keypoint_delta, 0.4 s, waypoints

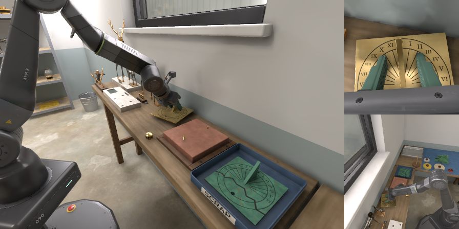R 5 348 726, 39 77 51, 79 0 -61, 43. Camera 383, -2 47 88, 100 3 0

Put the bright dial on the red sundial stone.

R499500499531500476468501524
